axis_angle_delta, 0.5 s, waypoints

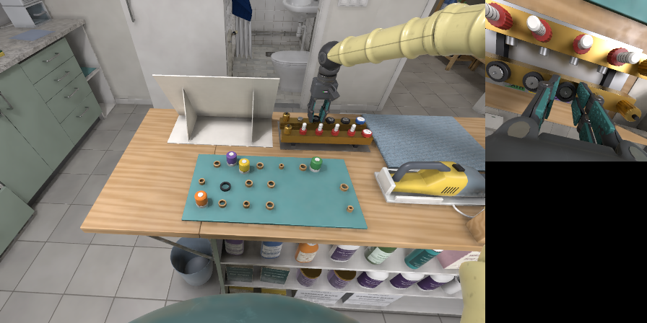R 898 -327 84, 0 0 -100, 8 100 0, 33. Base. Camera 131 -4 622, 70 -3 -72, -4 -100 0

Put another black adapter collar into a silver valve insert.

position: 0.1 0.0 -0.9; rotation: 0.14 -0.25 0.96 0.2; gripper: 4.8
base: 0.1 0.0 0.0
